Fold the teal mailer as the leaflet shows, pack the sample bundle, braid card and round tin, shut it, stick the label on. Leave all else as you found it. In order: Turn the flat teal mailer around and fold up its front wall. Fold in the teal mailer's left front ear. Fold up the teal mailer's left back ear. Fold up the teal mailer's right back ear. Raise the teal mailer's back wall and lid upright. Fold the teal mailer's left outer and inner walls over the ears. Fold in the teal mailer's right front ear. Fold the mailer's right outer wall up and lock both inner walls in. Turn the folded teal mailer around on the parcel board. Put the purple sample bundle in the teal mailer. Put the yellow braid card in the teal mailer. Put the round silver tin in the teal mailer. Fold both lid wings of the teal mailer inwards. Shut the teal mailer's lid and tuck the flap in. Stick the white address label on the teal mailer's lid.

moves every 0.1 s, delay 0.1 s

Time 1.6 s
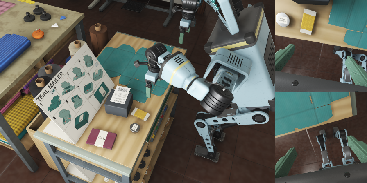C548 R571716544500600499544501590110e600678613 L524724455499600500543500590110e579684402

hold
R500498500 L500498500
R500494500e496502499 L500494500e500496499
R501488500e495501499 L500488500e500490499
R500482500e496495498 L500482500e501484499
R500478500e498490497 L501478500500500500500e502480500
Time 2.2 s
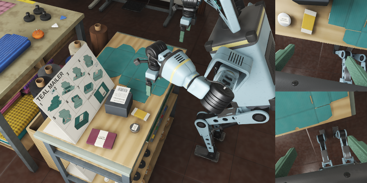C548 R571712544500600499544501590110e599678613 L524720455499600501543500590110e579681402

R500474499500500501500e499487495 L500474500e502477501
R501478499e499487496 L500478500e502479501
R500481500e500487498 L500481500e502481500
R499482500e500486498 L500482500500500501500e502482499
R500481500e501484498 L500481500e502480499
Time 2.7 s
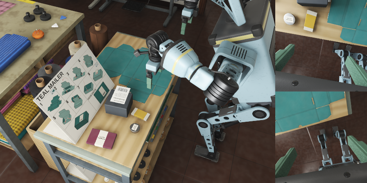C548 R571699544499600499544501590110e598672611 L524708455499600501543500590110e580670403

R501480500e502482498 L500479500e502478500
R501480500e502482498 L500480500e502478500
R500480500e502483497 L500480500e502479500
R500480500e502483497 L500480499e502479500
R500480500501500501500e502483497 L501480499e502478500
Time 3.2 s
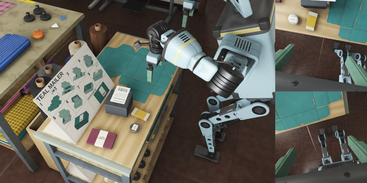C548 R571688544499600499544501590110e599662610 L524696455498600501543500590110e581658403

R500480500e503481497 L500479500e503476500
R501480500e504481498 L500480500e503476500
R500481500e504482498 L500482500501500500500e503477500
R500481500e505481497 L500481500e503476500
R500482499e505481497 L500481500e502475501
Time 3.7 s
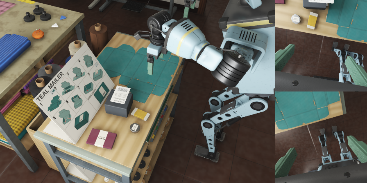C548 R572677544498600500544501590110e601652609 L524685454498600501543500590110e582645403

R500482500e506482497 L500481500e502474501
R499485500e507483497 L500485500e502473502
R499489501499500499500e507486498 L499490500499500500500e501475502
R499496501 L499496501499500499500e499485502
R498501501499500499500 L499501501
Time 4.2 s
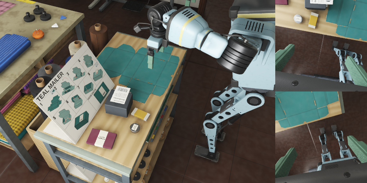C548 R571668544499600500544501590110e605642607 L524677454498600501544500590110e584631404

R498502501500500499500
R500498500
hold
hold
R500499500
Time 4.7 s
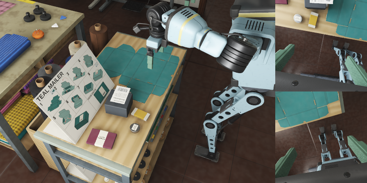C548 R571669544500600499544501590110e605643608 L524678455499600500543500590110e583630405

R500499499
R501500497498500500500
R502500494496501500500
R502501492495501499500
R502501490493501499500e500502502
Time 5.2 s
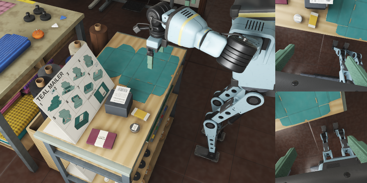C548 R571670542500600496545504589110e605643608 L524678455499600500543500590110e583630404

R503501488492502499500e502500505
R505500486490502498500e502501506
R506499483489502497500e501503505
R506498481487503497500e501503505
R506497479486504496500e502504507
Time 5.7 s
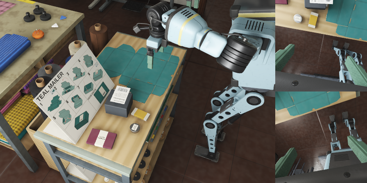C548 R574670535504597478548518586110e605645610 L524678455499600500543500590110e583630404

R507495478484505495500e502505507
R509493477483506494500e502506508
R509490476482506493500e503504509
R509488476481507492500e502506509
R509484476480508491500e503507510
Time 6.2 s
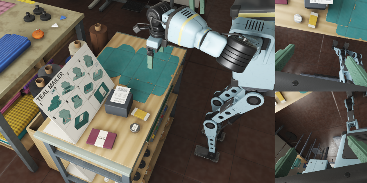C548 R578666522510585448560537571110e606647614 L524678455499600500543500590110e583630404

R509480477479508489500e503508510
R507477478478509487500e504508511
R505474481478510486500e504508511
R504470483478511485500e504508511
R501468486477512483500e504510511
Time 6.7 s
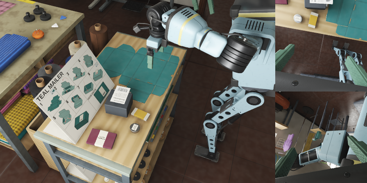C548 R582654510514554417580543542110e608650619 L524678455499600501543500590110e583630404

R497466490476512481500e505510512 L500500500
R494465494476513480500e506508512
R489466499477513478500e506510512
R485466504477514477500e506510511
R481469509477514476500e506510511
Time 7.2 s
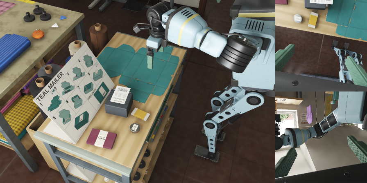C548 R578635507503509400598518504110e611655625 L524678455499600501543500590110e583630404

R477472514477514475500e506511512
R473477519477515474500e506511511
R470482523478516474500
R467488527479516473500
R466496532479516473500
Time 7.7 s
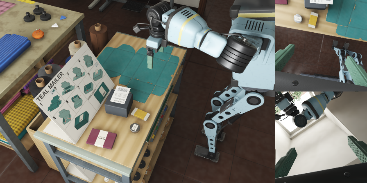C548 R564622517469474408591465479110e614660631 L524678455499600501543500590110e583630404

R466504535479516472500
R467511537480517472500
R469518539482517473500e508509509
R472525540483517473500e508510509
R476531541484518473500
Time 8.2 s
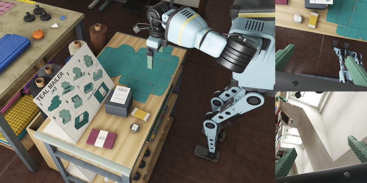C548 R546628537428472436551417479110e619665637 L524678455499600501543500590110e583630404

R481536541486518474500
R486541541487518475500
R492544540487518476500
R497545539489519476500
R502546538491519477500
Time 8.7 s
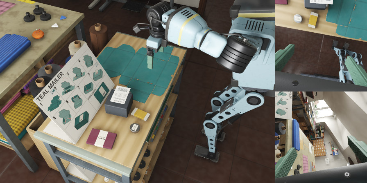C548 R538650560405501469501400496110e624670642 L524678455499600501543500590110e583630404

R508546535492518478500
R512545534493517479500
R516542533495517480500
R519539530496516482500
R521536528497515483500
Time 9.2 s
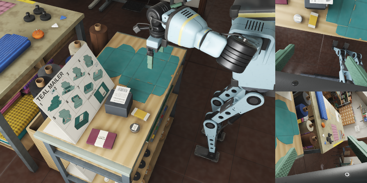C548 R544675579407537499463408515110e628673645 L524678455499600501543500590110e583630404

R523533526498514484500
R524529523499514485500
R524527521500513486500
R523523519501511488500
R522519518501510489500
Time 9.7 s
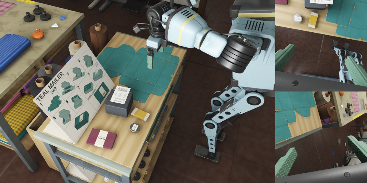C548 R557692592424561520445422529110e632675648 L524678455499600501543500590110e583630404

R521516515501509490500
R519513513501508491500
R516511511501506493500
R513508509501505494500
R510506507501504495500
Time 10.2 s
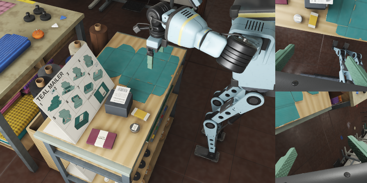C548 R568699600438572532438431537110e635676650 L524678455499600501543500590110e583630404

R507504504501503497500
R504503502
R502501501500501499500
hold
hold
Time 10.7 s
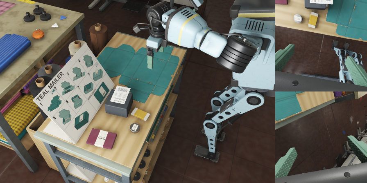C548 R571701602443575535436433539110e635677650 L524678455499600500543500590110e583630404

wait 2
L500501499
L499502497501502500500
L498504495502505501500e502506495
L498506493502507502500e504508492
L497508491503508502500e504512490
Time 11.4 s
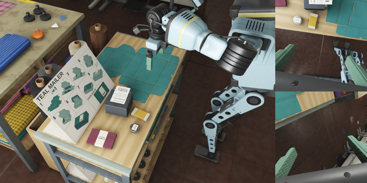C548 R571701601443575535436433539110e635677650 L523679453498600502548499588110e583632403

L496511490504510502500e504517488
L495516489504512503500e503522488
L495519489504514503500e503527487
L495522491504517504500e501531488
L493524496504519505500
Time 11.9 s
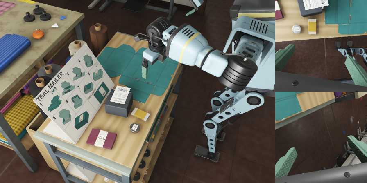C548 R571701601443575535436433539110e635677650 L521687447494599511567496574110e585642397

L492527502504522505500
L492529508504525506500e493539496
L491530515504527507500e491543499
L491529524504529509500e486542504
Re500499500 L490528533503532510500e483540510
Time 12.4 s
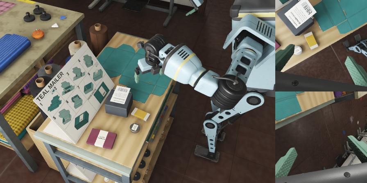C548 R571701601443574535436433539110e635676650 L516703451490597522593501536110e583663393

L490525542502535512500e479538516
L488519554502540515500e473536523
L491516560501539516500e472534528
L493508563500539517500e472526531
L496503567499540519500e471519535
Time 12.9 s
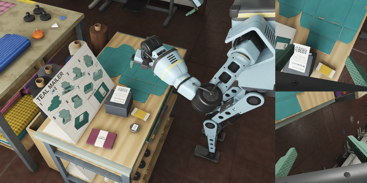C548 R571701601443575535436433539110e635676650 L511714478485593533592526469110e571684403

L498500567497539520500e471515539
L500499564494536519500e472511542
L502496562492535519500e473505544
L504493560492533520500e476501544
L507490558491532520500e478497544
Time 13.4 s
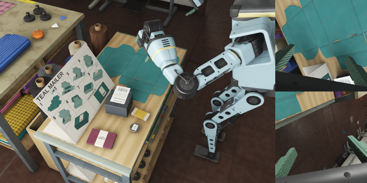C548 R571701601443575535436433539110e635676650 L510713513477590536535543417110e554691426

L509487554490530520500e481493543
L508488547490526519500e485491540
L508490541490522517500e488490537
L508491535490519515500
L508490531491517514500
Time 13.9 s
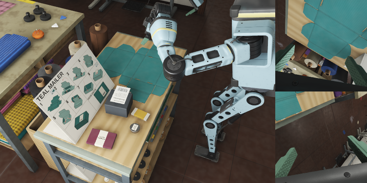C548 R571701601443575535436433539110e635676650 L514707540464587533476525406110e544687449

L507491527491514513500
L506492522492511512500
L505492518494509510500
L505494513496507507500
L504496508497505504500
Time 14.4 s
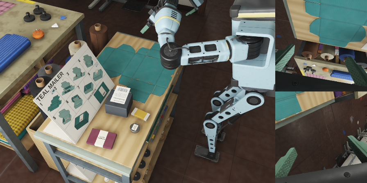C548 R571701602443575535436433539110e635676650 L518702553452583530451503413110e541682463

L502498504498503502500
L500499502
hold
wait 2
B500502502
B501508506
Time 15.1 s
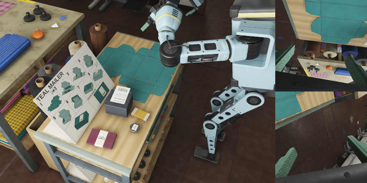C548 R571701601443575535436433539110e635676650 L518702555451582530448500415110e541681466

B501516510
B501522515
B501527519
B502531521
B502532522
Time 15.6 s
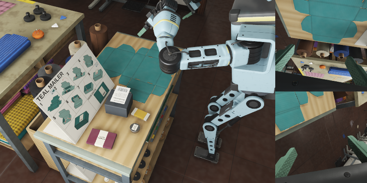C548 R563701589441575532435433536110e625676641 L512702540450582527452500412110e539681452

B502532522
B502531521
B501528519
B501522516
B501516511
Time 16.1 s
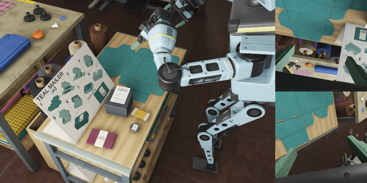C548 R549701566439575527432433530110e607676622 L503702513448582523459500409110e537681427

B501509507
hold
hold
hold
hold
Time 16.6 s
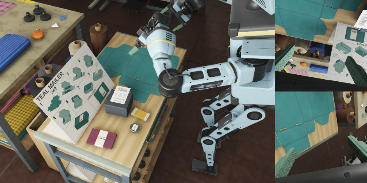C548 R546701559439575526431433529110e602676617 L501702505447582522461500408110e537681421

hold
hold
hold
hold
R510516490499500498491e497494498 L502517507499500497491
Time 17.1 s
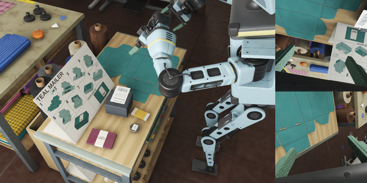C548 R546701559438575526431433529110e602676617 L501702505447582522461500408110e537681421

R520532479498500495483e492491494 L503535513498500494483
R522537476498500494500e488494490 L503542515497500494500
R522537476498500495491e486501487 L504540515497500494489
R523538477497500495500e487513486 L505541515497500493500
R524538476497500494491e486517484 L504541515497500493492
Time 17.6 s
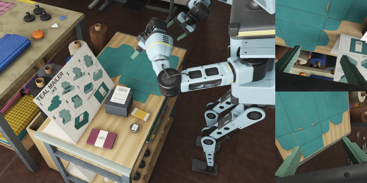C548 R555716550444579524427439530085e597674613 L502718512455587519462500408084e538687427

R523537476497500494500e486518482 L504540516497500494500
R522536477498499495494e489522482 L504539515498500494494
R520538480498499495500e492527483 L504541513498500494500
R516538484498500496500e496527486 L503539510498500496500
R509540491e502525492 L502541505499500498500
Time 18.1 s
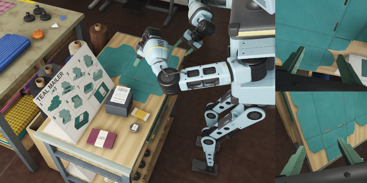C548 R567737537452585520421448532070e591686603 L504741520467593514462500408070e540696438

R502538497e505520496 L500537502
R500524499 L500523500
hold
L500499500
hold
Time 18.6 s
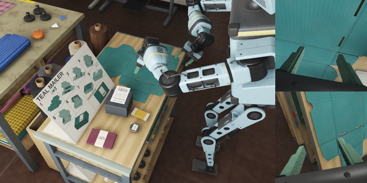C548 R569752535453586519420449533070e592695600 L505756521468594513462500408070e542703440

R500501501 L500503500
R500504500 L500513499
R500507500 L501522499
R500509500 L501519499
R499509500 L500512500
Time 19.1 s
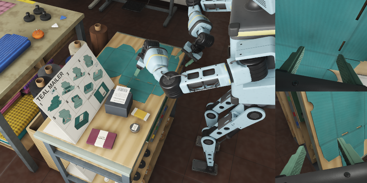C548 R569754535454586519420450533070e592696601 L505761521469594513462500408070e544705440

R499508500 L500509500
R500508500 L500508500
R500509500 L500505499
R499509500 L501505500
R499509500 L507505501
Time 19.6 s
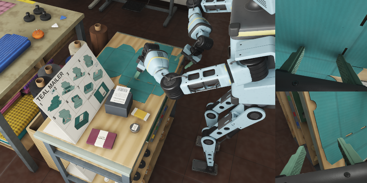C548 R569758535453586519420449533070e593698600 L505765521468594514462500408069e544707440

R499509500 L514505503
R499508501 L519505505
R500508501 L521505506
R500508501 L520505506
R499509500 L521505505
